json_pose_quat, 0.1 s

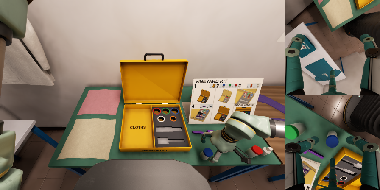R 310 -338 110, 0 0 -100, -1 100 0, 78, tips 0 -47 147, 41 24 146, -41 24 146. L 327 452 598, 0 0 -100, 0 -100 0, 142, tips 0 82 147, 71 -41 147, -71 -41 147. Base. Head 0 46. Camera 106 -1 706, 69 0 -72, 0 -100 0
{"right": {"position": [0.310, -0.338, 0.110], "rotation": [0.000, -0.003, 1.000, 0.001], "gripper": 0.078, "thumb": [0.000, -0.047, 0.147], "index": [0.041, 0.024, 0.146], "middle": [-0.041, 0.024, 0.146]}, "left": {"position": [0.327, 0.452, 0.598], "rotation": [0.001, -1.000, 0.000, 0.001], "gripper": 0.142, "thumb": [0.000, 0.082, 0.147], "index": [0.071, -0.041, 0.147], "middle": [-0.071, -0.041, 0.147]}, "base": [0.000, 0.000, 0.000], "head": [-0.001, 0.803]}

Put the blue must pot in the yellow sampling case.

{"right": {"position": [0.310, -0.338, 0.104], "rotation": [0.000, -0.003, 1.000, 0.000], "gripper": 0.072, "thumb": [0.000, -0.042, 0.147], "index": [0.037, 0.021, 0.146], "middle": [-0.037, 0.021, 0.146]}, "left": {"rotation": [0.000, -1.000, 0.000, 0.000]}, "head": [0.000, 0.802]}
